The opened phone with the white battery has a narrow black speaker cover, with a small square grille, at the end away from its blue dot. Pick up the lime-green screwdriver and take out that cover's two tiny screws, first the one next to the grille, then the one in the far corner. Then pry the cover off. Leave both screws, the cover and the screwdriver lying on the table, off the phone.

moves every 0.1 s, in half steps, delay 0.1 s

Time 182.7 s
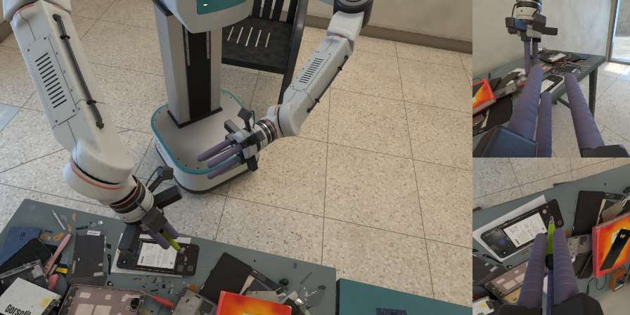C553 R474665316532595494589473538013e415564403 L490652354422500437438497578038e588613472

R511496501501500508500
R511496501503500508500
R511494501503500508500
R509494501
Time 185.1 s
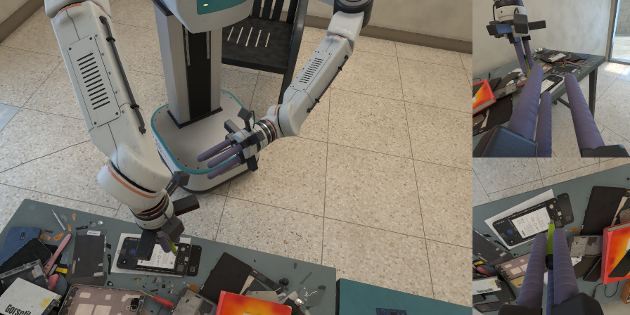C553 R474664314509600499592492538013e433563400 L490652354422500437438497578038e588613472

R492496503
R491496503
R489496504
R489496506
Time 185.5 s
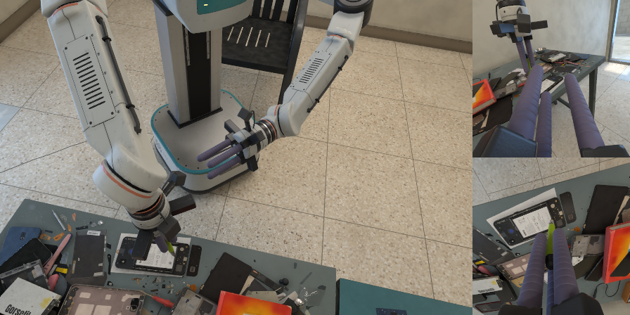C553 R473664314509600499592492538013e432563400 L490652354422500437438497578038e588613472

R495492504
R501488504
R509480503501500502500
R513474502501500504500
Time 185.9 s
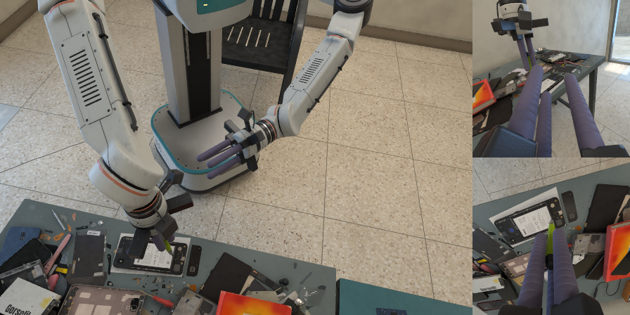C553 R472663314509600499592492538013e431562401 L490652354422500438438497578038e588613472

R515468501500500506500
R516468503
R509478503
hold
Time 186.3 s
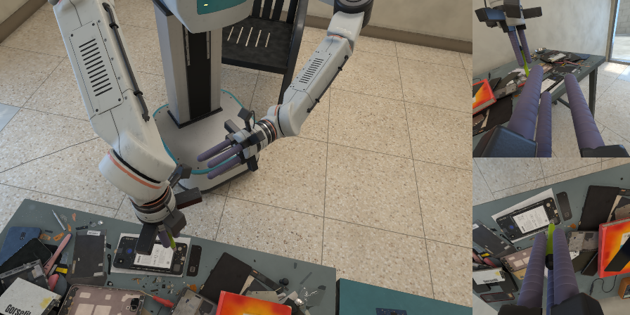C553 R475657314506600499593495538013e435560401 L490652355422500437438497578038e588613472

R499498503501500502500
hold
R501496504500500500500
R500496506
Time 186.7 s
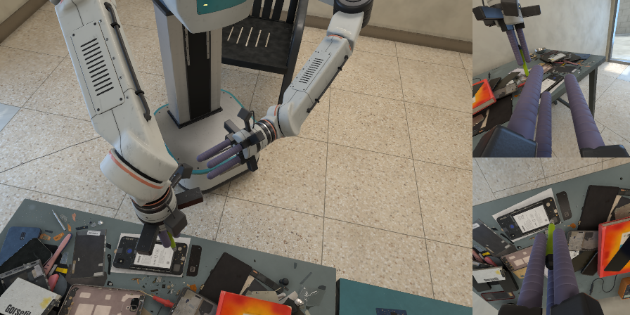C553 R475657314505600499593496538013e436561401 L490652354422500438438497578038e588613471

R502490518500504500500 L499496503
R506484536501506502500e491480511 L497494499500498500500
R511474558499510503500 L497494499
R514466578501514502500 L498494501
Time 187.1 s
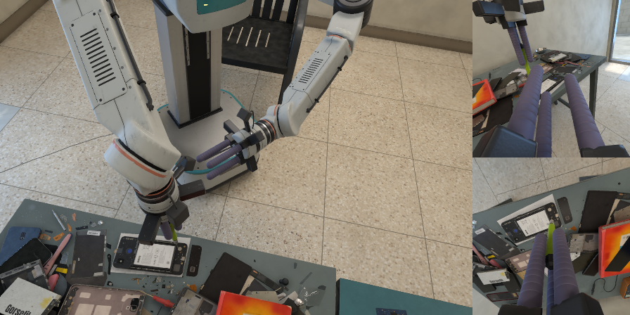C553 R476655319505600499594496534013e434557403 L489652354422500437437497578038e587613471

R514462586501514504500
R514464586502514506500 L501496502
R516464585503516503500 L501498502501500502500
R515466582503516503500
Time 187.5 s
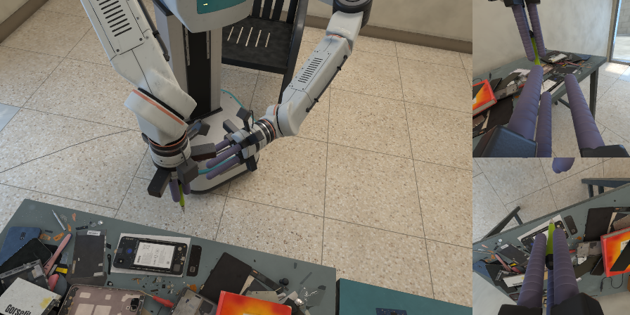C553 R479647337502600498597498524013e432542414 L489651354422500437437497578038e587612471

R509474564503512503500
R507482544503508503500
R504490524
hold
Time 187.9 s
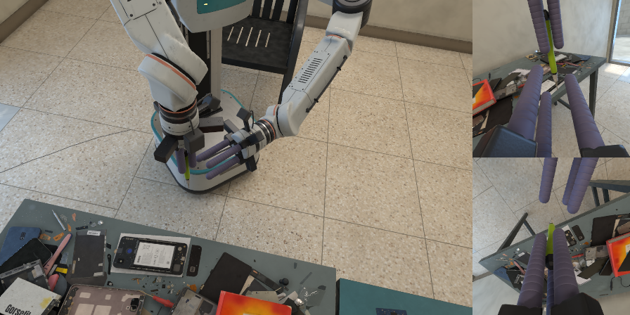C553 R481642349500600499599500515013e433533423 L489651354422500437437497578038e587613471

hold
hold
L490498495
L478498484499500498500
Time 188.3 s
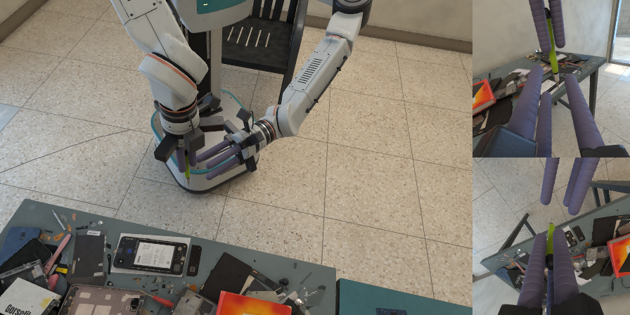C553 R481643349500600500599500515013e433533423 L489651353422500437437497578038e587613471

L468500479
L466500475
L470500479
R501496504 L476498485
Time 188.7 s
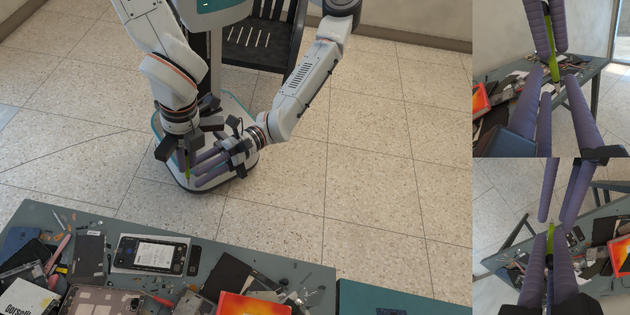C553 R481643349500600500599500516013e433533423 L482652348422500437437497578038e579613467

L486496496
L495496504499498498462
L498498507
hold
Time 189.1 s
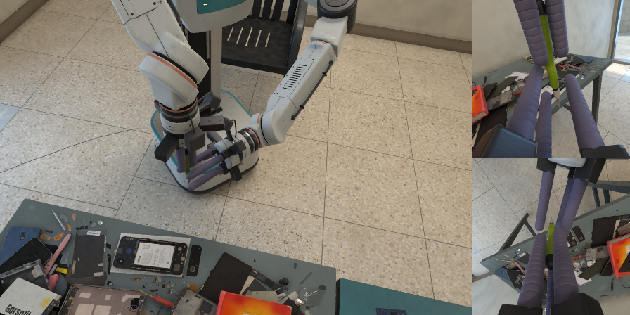C553 R481642349500600500599500516013e433533423 L479652346423501437437498577032e575614465

hold
R501498502500500500519
hold
L501496504
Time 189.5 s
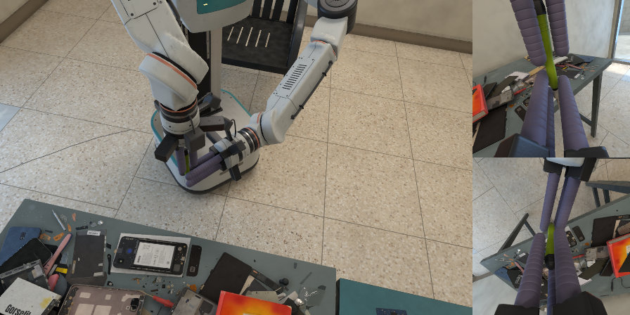C553 R481643349500600500599500516027e433533423 L479652346423501437437498577018e576614465

hold
R501494502
R501476502
R499456504e492496507
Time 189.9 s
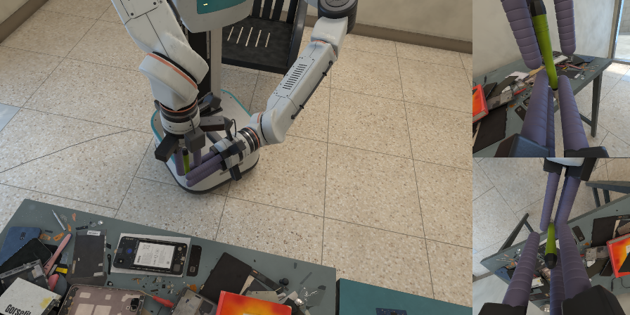C553 R481642349500600500599500516032e433533423 L479652346423501437437498577018e576614465

R500432506498498501500
R496418508500494500512 L499496504497500499500
R487436519500478500500 L499496504483500487500
R475468532500460500500 L499496504468500473500
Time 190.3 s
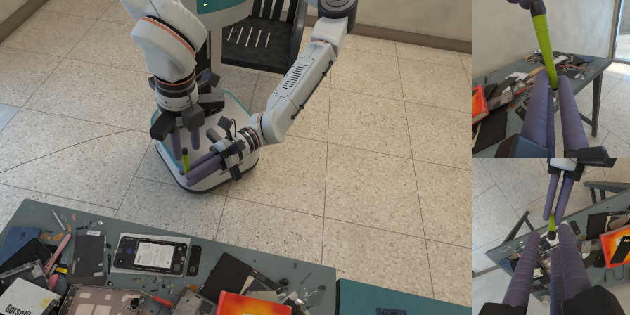C553 R480627350500600500598500520032e430530428 L479652347423501437437501577018e576614465

R468492536500450500500e439508506 L499496504451500460500
R467504539500446500500e435514501 L499496504439502451500
R472520535501454502500e450516496 L499496504436502448500
R481532525501468502500 L501496504433500447500
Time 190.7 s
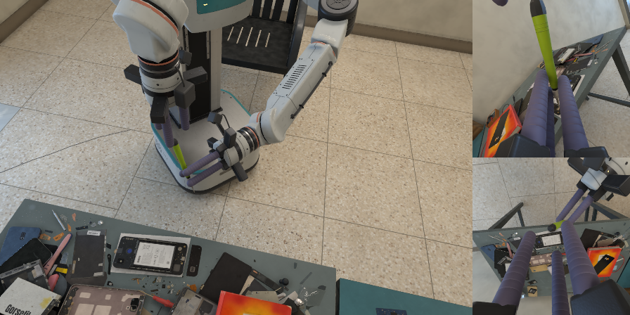C553 R473627358501600499584500555044e417530432 L479651347422501437446550568018e576616466

R491542516501480502500 L501498504431500447500
R496552508500490500500 L501496504431500447500
R499560504 L499494504433500447500e498510501
R499552504 L497494505444500453500
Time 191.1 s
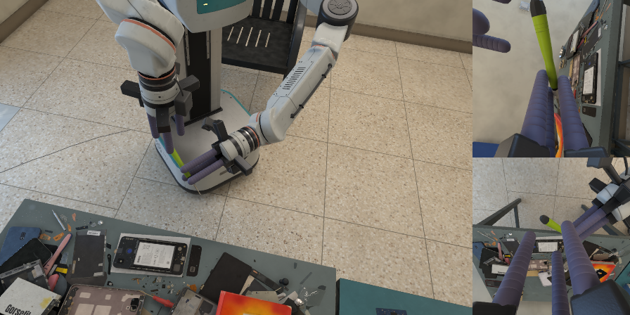C553 R471637360500600500576500565044e412533429 L479651347423500437477593529018e578621467

R499536503 L497496505456500464500
R501518504 L500496506474500479500
L501496504
hold
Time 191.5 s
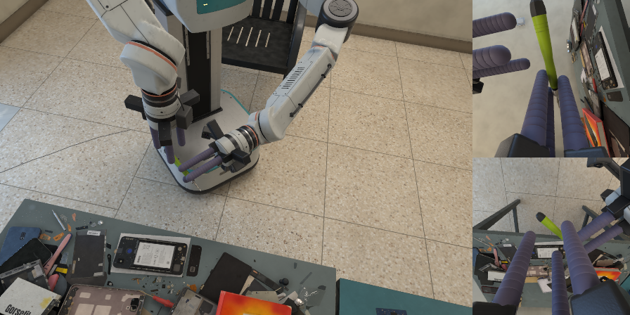C553 R471645360500600500576500565044e413535426 L479651347423501437499600502018e578622468

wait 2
R501498502
hold
R500498500
hold
R501498502
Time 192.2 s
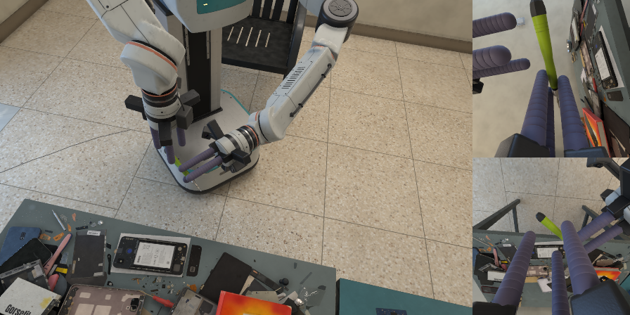C553 R471645360501600500576500565044e413535426 L479651347423501437499600503018e578622468

R501498504
hold
R501500504
R501504502
R499512503e502512487
R499520503501500502500e502514482
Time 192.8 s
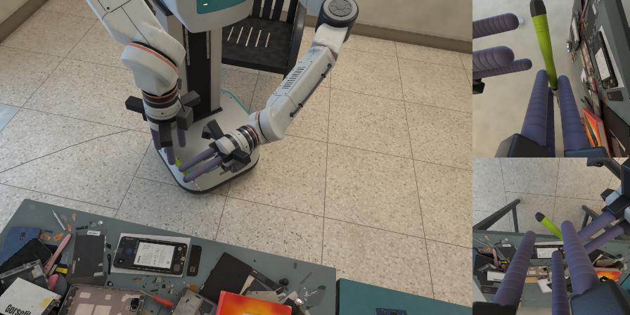C553 R471646360501600500576500565044e413535426 L479651347423501437499600503018e578622468

R499526504
R499528504
R499524504
R499516503
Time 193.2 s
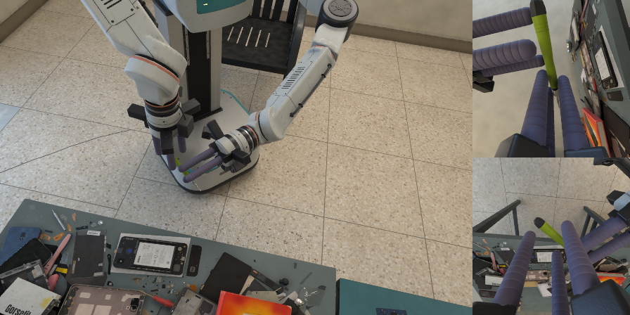C553 R471652360500600500576500565044e414537423 L479651347423501437499600503018e578622468

R501508502
hold
hold
R499496503500498500460
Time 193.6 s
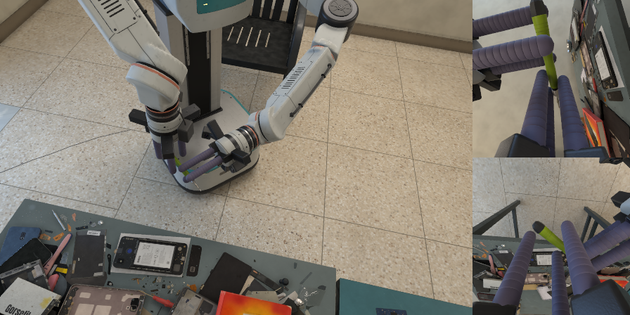C553 R471654360500600500576500565044e414538422 L479651347423501437499600503018e578622468

R499498503500498500460
R501498502500500500460
R501498504500502500461
R501496504
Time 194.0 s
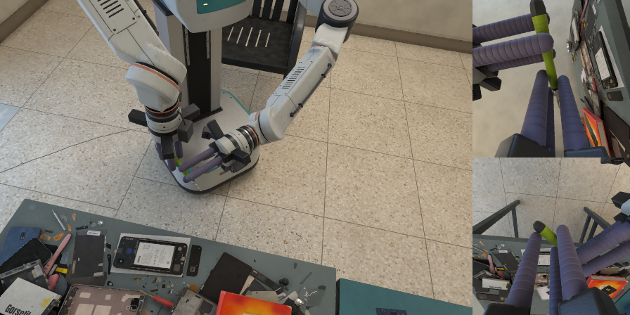C553 R471654360500600500575500566022e414538422 L479651347423501437499600503018e578622468

hold
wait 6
L501498504500500500515
hold
hold
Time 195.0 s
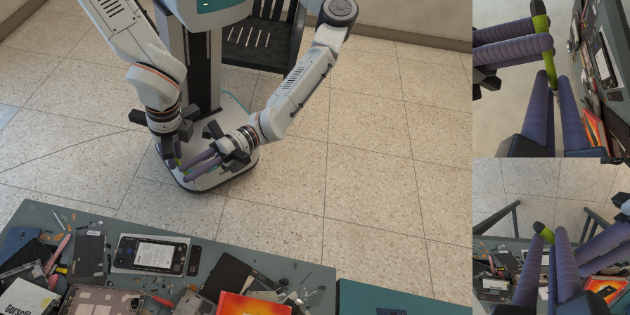C553 R471654360500600501576500566021e414538422 L479651347422501437499600503018e578622468

hold
L504496505
L510494511
L522494520500500500505
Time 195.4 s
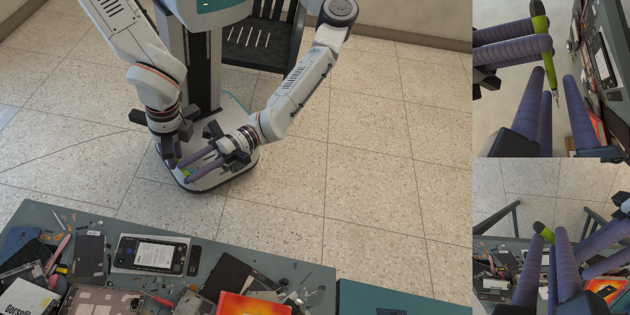C553 R471654360500600500576500565021e414538422 L479651347422501437499600503033e578622468

L533494529
L539496533
L536496532
L525498525
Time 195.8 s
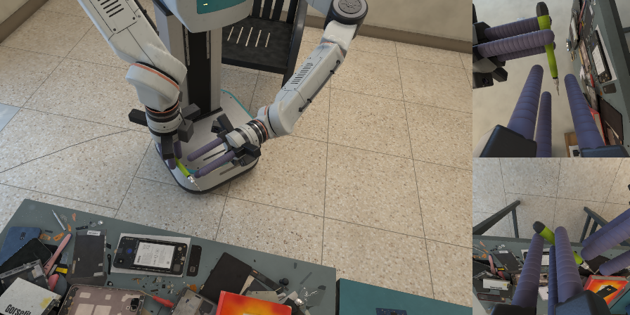C553 R471654360500600500576500565021e414538422 L485650352423501437499600503038e586622473

L511498513
hold
hold
hold
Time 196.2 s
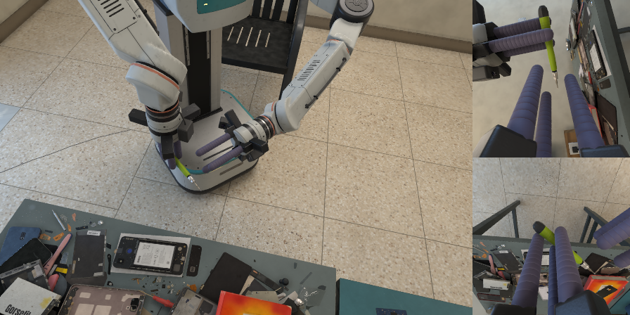C553 R471654360500600500576500565021e414538422 L489650355423501437499600503038e590622475

R487506492500490500500 L513492514498500501532
R470518479500482500500 L528486526
R452532464500472500500 L546482537
R437542452499464503500e457560466 L553476545
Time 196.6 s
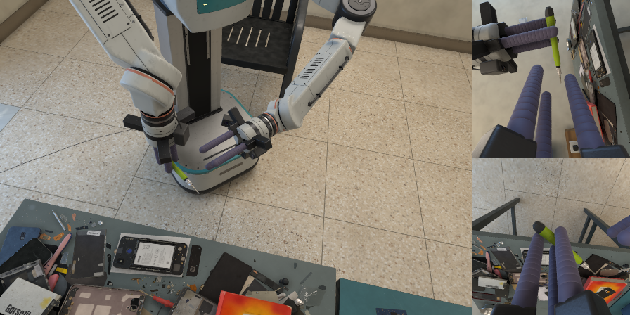C553 R468656357500600501571500571021e411541420 L492649358423500437499600503039e594622477

R431546447498460501500 L548480543
R429548446498458501500 L534484531
R429548446499458503500 L517490518
R431548447499460503500
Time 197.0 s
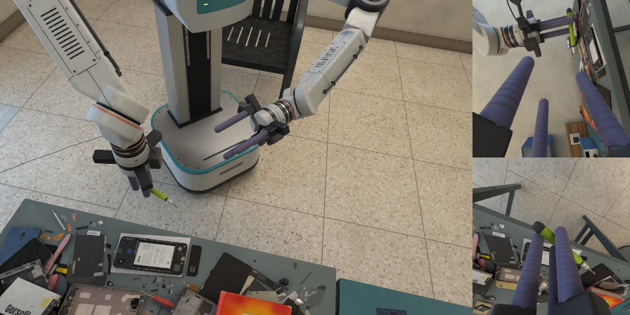C553 R453667345499600501547499588021e401555414 L502645366423501436499600503070e604619486

R437546452498464501500e475564477
R446544459498468501500e483558480
R466542475498480501500e496542482
R486538490498492501500 L501496504
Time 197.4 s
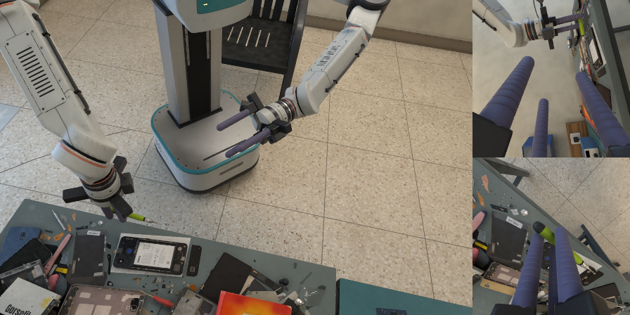C553 R439678334499600501520499598021e396568409 L502645366423501437499600503070e604618486

R497530499
R501522502
R503512503
R501506504
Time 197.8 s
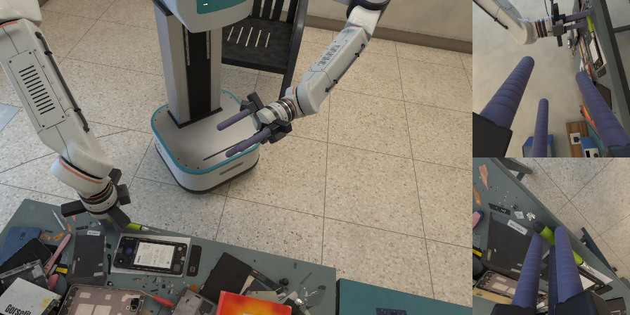C553 R437686333498600501517500599021e396572407 L502645367422500437498600503070e605618486

hold
hold
hold
R501496502500500500511
hold
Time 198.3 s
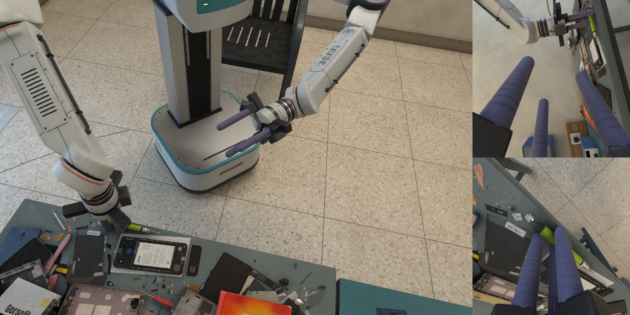C553 R437687333498600501517500599021e397572407 L502645367422500437498600502070e604618486

hold
hold
hold
hold
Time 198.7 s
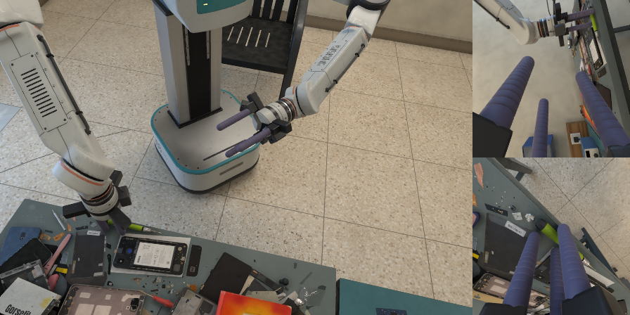C553 R437687333498600501517500599032e397572407 L502645367422500437498600502070e604618486

R501490504
R501480504
R499462503498500501540
R499440503498500501540
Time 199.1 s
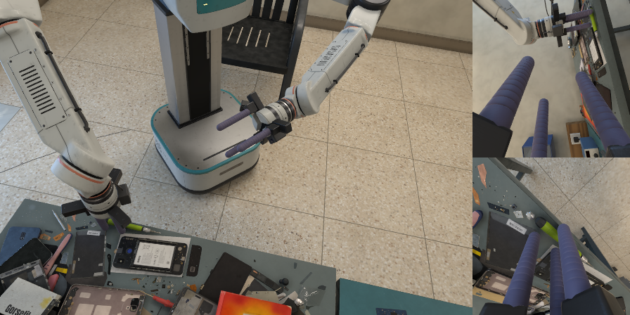C553 R437684333498600500517500599032e396571407 L502645366422500437498600503070e604618486

R501416504500500500540e491476518
R501396504502500499540e492472520
R499400504503500501540e498470518
R499420504501500502527e504474511
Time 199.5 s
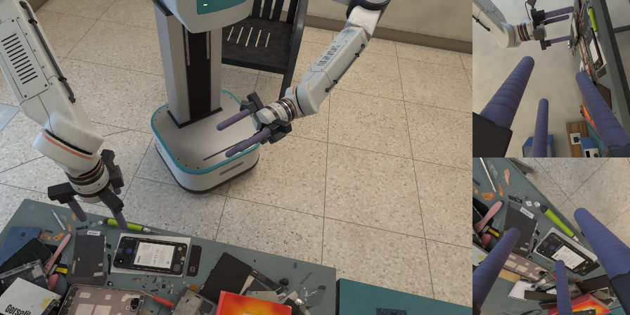C553 R437665333499600500517500599103e393565412 L502645367422500437498600502070e605618486

R499452503e508484504
R501478502
hold
hold
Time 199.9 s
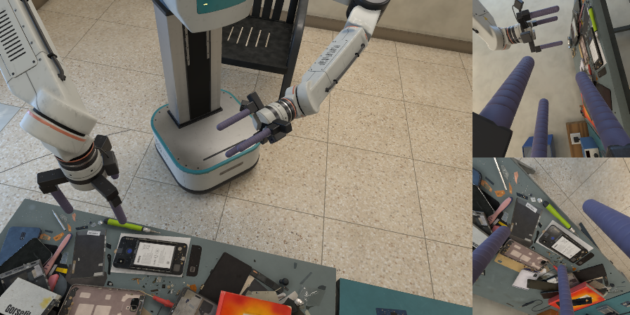C553 R437657333498600500517500599116e393561415 L502645367422500437498600502070e604618486

hold
hold
hold
hold
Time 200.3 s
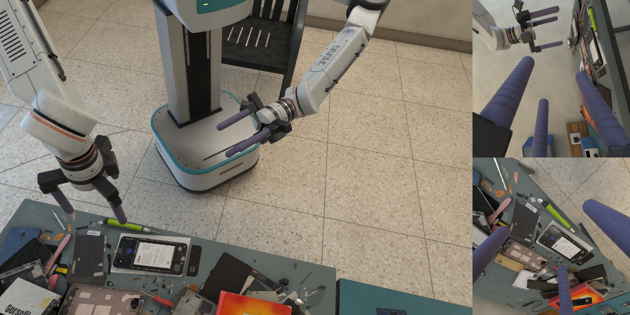C553 R437657333498600500517500599116e393561415 L502645367422500437498600502070e604618486

hold
hold
hold
hold
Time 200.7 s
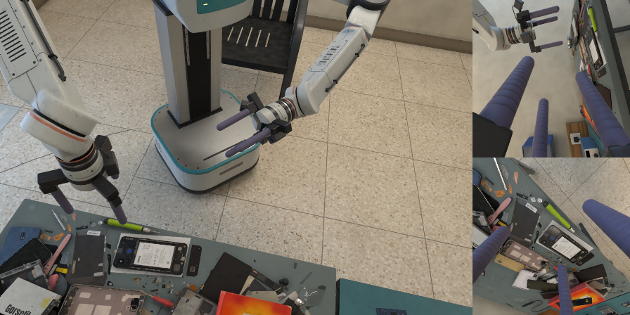C553 R437657333498600500517500599116e393561415 L502645367422500437498600503070e604618486

done
